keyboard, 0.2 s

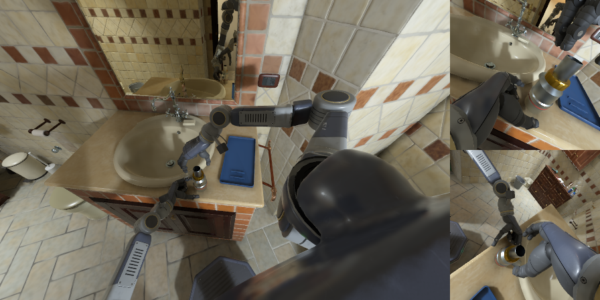R -113 492 353, 0 100 0, -96 0 -28, 75, tips 14 1 124, 24 92 125, 6 92 126, -10 40 63, -21 39 57. L -150 640 337, 77 50 40, 46 0 -89, 59, tips 15 4 124, 15 -97 126, 6 -44 72, -10 -42 62, -21 -39 57. Base. Head -35 48. Camera 670, 0 75 67, 100 0 0

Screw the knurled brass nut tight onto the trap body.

R> d16 r26 w3 index -1 -1 0 ring 0 0 2 little -1 1 1 L> a23 r11 s12 x1 ring 0 0 1 little -1 0 1
